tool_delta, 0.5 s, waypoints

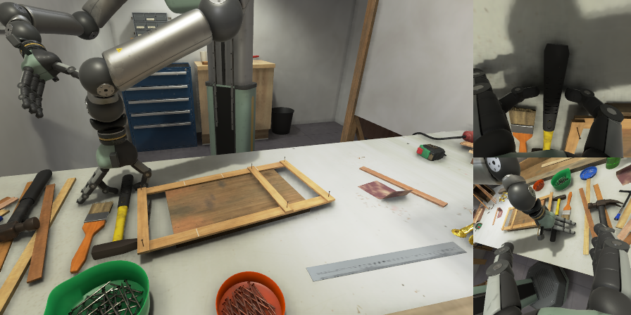R -459 130 640, 60 58 -55, -79 38 -47, 126, tips 0 -75 145, 23 74 147, 0 74 147, -23 74 147. L -296 368 542, 0 100 0, 95 0 30, 37, tips 0 28 129, 23 -102 130, 0 -26 131, -23 -102 130. Camera 371, 0 44 90, 100 1 0

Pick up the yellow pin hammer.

R500500500 L500499507500500500499t500499500i500499499m500500500r500499499
